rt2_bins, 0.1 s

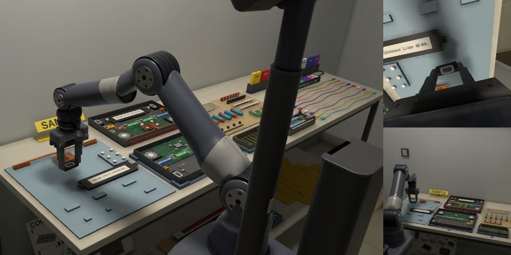R 640 133 67, 1 0 -100, -10 99 0, 51. Base. Camera -409 768 809, 59 -67 -44, -71 -70 10

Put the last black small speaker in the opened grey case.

0 123 113 134 128 128 134 155 128 128 128
